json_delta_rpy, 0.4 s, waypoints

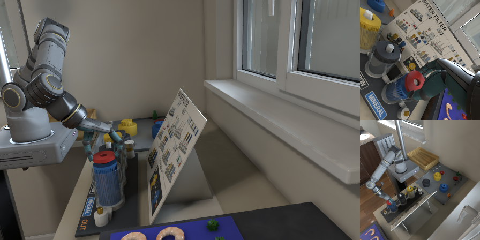R 362 -330 162, 0 0 -100, 97 26 0, 50, tips 12 9 104, 17 71 105, 3 71 105. Base. Camera 484 -1009 449, 12 95 -29, 99 -14 -5

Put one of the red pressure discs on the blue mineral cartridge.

{"arm": {"position": {"x": 0.5, "y": 0.6, "z": -12.2}, "rotation": {"roll": -0.1, "pitch": 0.0, "yaw": 0.0}, "grip": 0.44, "thumb": {"thumb_x": 1.2, "thumb_y": 21.4, "thumb_z": -3.1}, "index": {"index_x": -0.5, "index_y": -14.9, "index_z": -1.7}, "middle": {"middle_x": 0.4, "middle_y": -7.6, "middle_z": -1.0}}}
